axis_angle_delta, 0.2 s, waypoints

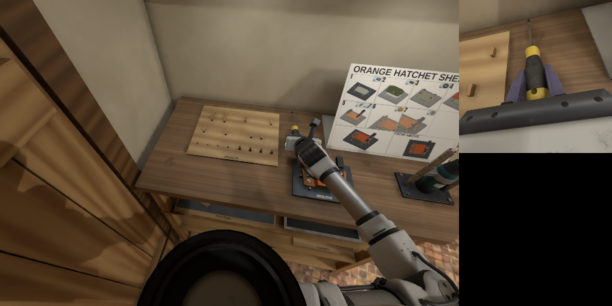R 756 -308 27, 82 -16 -56, -19 -98 0, 33. Base. Camera 244 -6 627, 61 -5 -79, -9 -100 0

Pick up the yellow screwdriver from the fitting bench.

position: -1.7 1.2 2.2; rotation: 0.08 0.98 0.20 2.5; gripper: 2.3
base: 0.0 0.0 0.0
